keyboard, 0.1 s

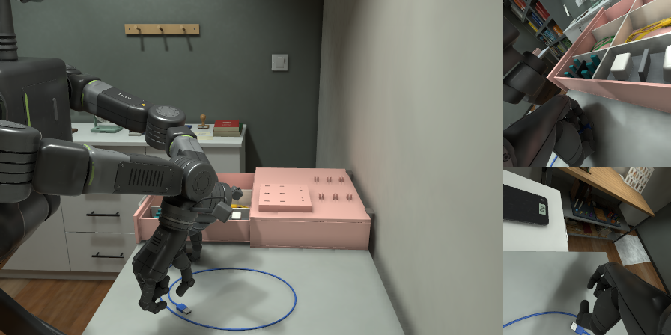R -139 460 653, 15 98 15, -68 21 -70, 12, tips 18 28 107, 18 66 108, 7 43 74, -10 41 66, -21 39 60. L -158 530 921, -1 100 2, 77 2 -63, 0, tips 18 -35 105, 19 -58 107, 7 -43 68, -10 -41 60, -21 -40 54. Base. Camera 1324, 0 31 95, 100 0 0

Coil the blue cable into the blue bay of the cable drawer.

R> x1 L> r2 x1 middle 0 0 -2 ring 0 -1 -2 little 0 -1 -1
